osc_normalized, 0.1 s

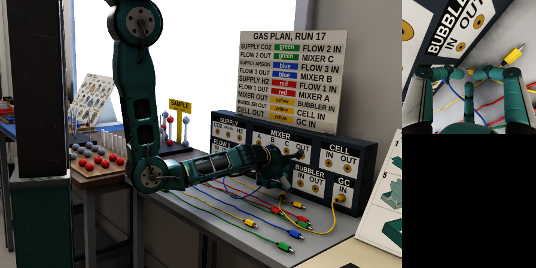R 556 119 43, 60 28 -74, -63 -40 -66, 19, tips 0 -19 136, 15 8 136, -16 9 136. Base. Camera -50 -882 456, 31 93 -22, 95 -31 3

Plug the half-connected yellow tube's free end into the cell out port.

[-0.025, -0.012, 0.024, 0.000, 0.000, 0.000, 0.57, 0.000, 0.000, 0.000, 0.000, 0.000, 0.000, 0.000, 0.000, 0.000, 0.000, 0.000, 0.000]
